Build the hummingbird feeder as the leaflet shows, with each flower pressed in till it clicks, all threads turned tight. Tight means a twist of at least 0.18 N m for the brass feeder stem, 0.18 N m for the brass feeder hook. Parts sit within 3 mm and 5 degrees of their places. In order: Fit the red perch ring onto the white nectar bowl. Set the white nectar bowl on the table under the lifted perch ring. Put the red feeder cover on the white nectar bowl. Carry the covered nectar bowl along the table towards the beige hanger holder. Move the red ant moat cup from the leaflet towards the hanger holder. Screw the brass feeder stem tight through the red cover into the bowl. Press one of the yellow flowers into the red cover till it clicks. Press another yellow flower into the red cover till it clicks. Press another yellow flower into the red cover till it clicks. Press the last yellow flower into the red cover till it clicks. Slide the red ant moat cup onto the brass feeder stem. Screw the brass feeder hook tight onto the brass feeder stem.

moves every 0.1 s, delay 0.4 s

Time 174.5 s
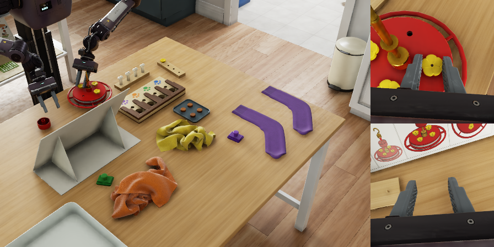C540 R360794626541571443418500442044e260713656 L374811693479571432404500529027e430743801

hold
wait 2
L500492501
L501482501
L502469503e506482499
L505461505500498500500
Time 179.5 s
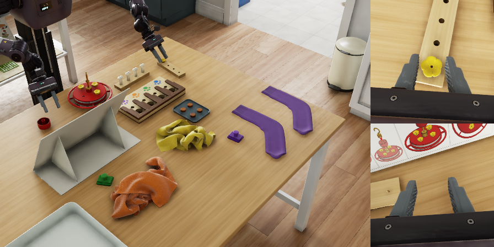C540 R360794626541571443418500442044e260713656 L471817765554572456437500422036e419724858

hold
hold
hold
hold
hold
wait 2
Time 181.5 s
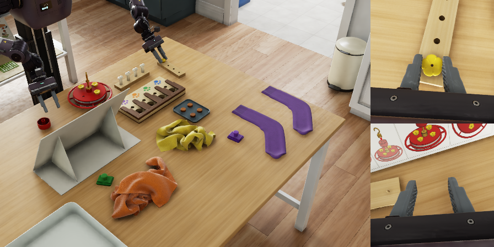C540 R360793626541571443418500442044e260713656 L471819765554572456437500422027e416729860

Le494512502
Le493513502
Le492515502
Le490517502
Le489518502
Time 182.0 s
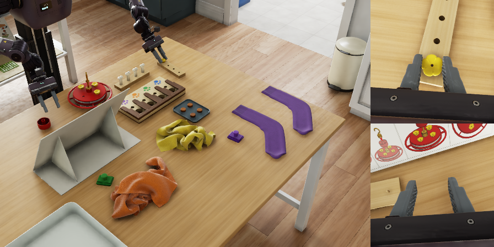C540 R360793626541571443418500442044e260713656 L471819765554572456437500422027e414733862

Le487521501
Le485524501
Le483526500
Le480529498
Le478531495
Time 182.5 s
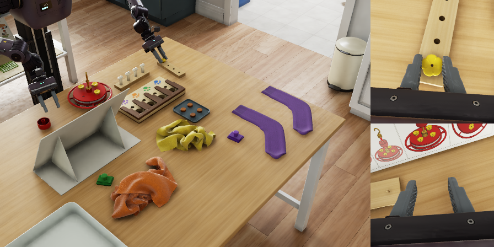C540 R360793626541571443418500442044e260713656 L471819765554572456437500423027e409740864

Le477532492
Le476532489
Le476531486
Le476530483
L500499500e475530480
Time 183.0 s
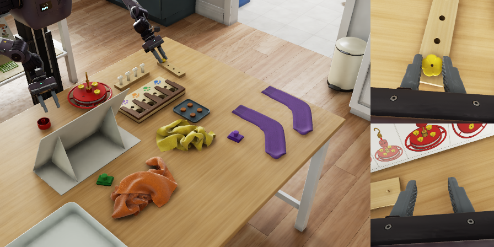C540 R360793626541571443418500442044e260713656 L471819765554572456437500423027e398754864

L500499500500500500500e476528477
Le477526475
Le484518481
Re504496497
hold
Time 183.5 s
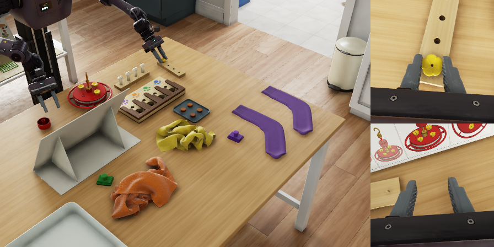C540 R360793626541571443418500442044e260713656 L471819765554572456437500423027e384771857

R498494500e502492499 L500498501
R488479496500503500500 L499491501
R479463492500506500500 L499480501
R474457491500507500500 L497466499e508500495
R473456490500506500500 L494459495e511502490
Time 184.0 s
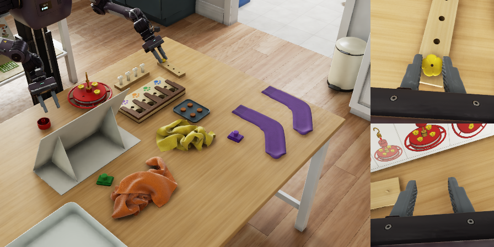C540 R360794626541571443418500442044e261712655 L471819765554572456437500423027e377778849

R474456489500506500500 L484466486500499500500e508505488
R475457489500507500500 L474477476500498500500e503507486
R475456489500507501500 L467483469500497500500e499508484
R477460490500506501500 L468487470500497500500
R484474494500504500500 L478492481
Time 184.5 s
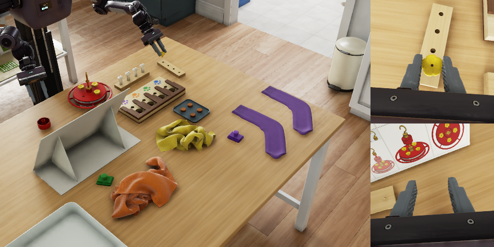C540 R350775622536571439414501449044e250712661 L469805764554572456437500423027e380778848

R492487498500503500500 L490496492
R496493500 L495499497
R498494500 L496499497
R497494500 L496498497500499500500
R496493500499501500500 L495498497
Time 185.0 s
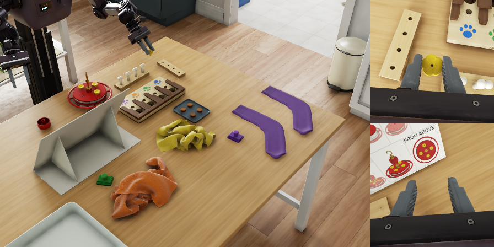C540 R338755616530571436409501458044e244714664 L455797750556572459440501420027e380781842

R496493500 L495498497
R497494500500501500500 L495498497
R497494500 L495498497
R497493500500501500500 L496498497500499500500
R496494500 L496498497
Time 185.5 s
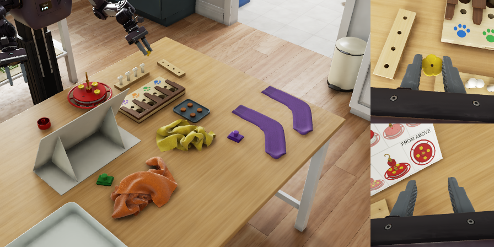C540 R336752615529571435408500460044e244714664 L453796747556572459441501419027e380781841

R497494501500501500500 L495498497
R498494501 L495498498
R499494500 L495498498
R498494500 L495498497
R497494499500501500500e502496498 L495498496
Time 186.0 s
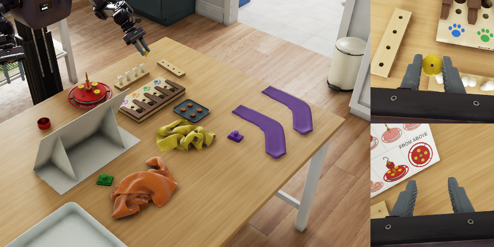C540 R335749615528571435408501461044e244713664 L450795745557572460441501419027e381781840

R497496499e501491500 L485494486499498500500e508500494
L472490473499497500500e519499487
L464488467500497500500e529496481
R498497500 L463487468500497500500
L463488468500497500500
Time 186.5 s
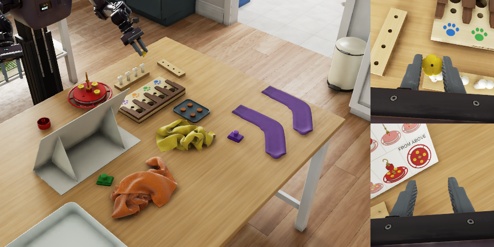C540 R334747614527571435407501463044e244713664 L448794742557572460441501419027e382781840

L464488467500498500500
L463487467500498501500
L463488467500497501500
L463488467500497500500
L464487467499498500500
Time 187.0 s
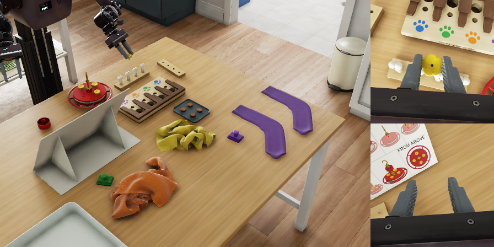C540 R333746613527571435407501463044e244712664 L430788725559572463447501415027e397779829

L464487467499498501500
L464487468500497501500
L463487468500497500500
L464488468499497500500
L467491470499498500500
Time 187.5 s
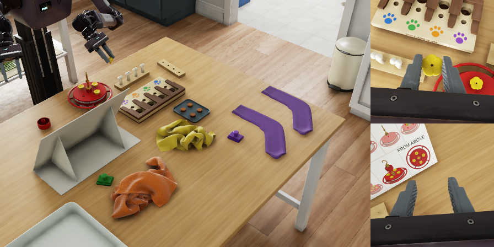C540 R333746613527571435407501463044e244712664 L410782706561572466451500413027e401778802

L470494473500498500500
L475501478500498500500
L480508484
L487517490e499493491
L492523494499500501500
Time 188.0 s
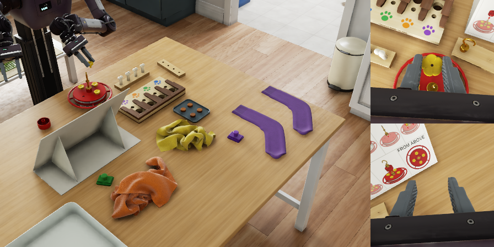C540 R333746613527571435407501463044e244712664 L391776687563572470456500410027e394772776

L497529498
L499532501
L500534502500500500500
L500534501
L500533501
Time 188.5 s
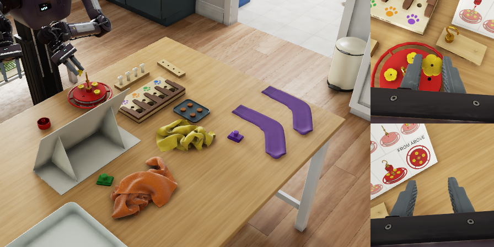C540 R333746613527571435407501463044e244711664 L381782678563572471458500409027e391768767

L500532501
L500521502
L500508502
hold
hold
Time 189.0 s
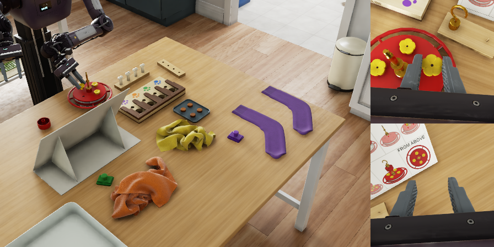C540 R333746613527571435407501463044e244712664 L381801678564572472459500409027e393769770

hold
hold
hold
L500498502
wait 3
L500502503
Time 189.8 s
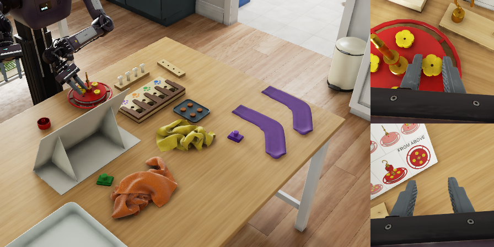C540 R333746613527571435407501463044e244712664 L381807678563572471458500409027e393769770

L499506503
L499507503
L499507502
L500507501
L500507501
hold
